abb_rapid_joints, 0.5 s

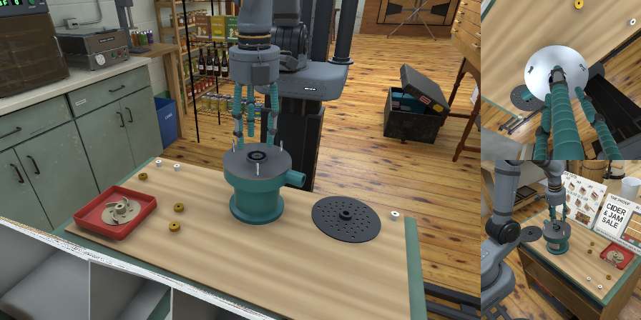R joints -13 10 15 117 -15 56 -13, 521 50 1027, 1 0 -100, 1 -100 0, 62. Torso joints 806. Base. Camera 1078 255 1334, -78 -34 -52, -38 92 -2
MoveAbsJ [-12.6,10.0,15.1,116.7,-14.6,55.8,-12.9], vmax, fine, tool0;
g_MoveTo 61.5;
Set_torso [806.3];
Set_base [0.0,0.0,0.0];

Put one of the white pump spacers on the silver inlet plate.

MoveAbsJ [2.3,13.0,10.9,119.7,-15.1,57.7,-31.3], vmax, fine, tool0;
Set_base [0.1,0.0,0.0];
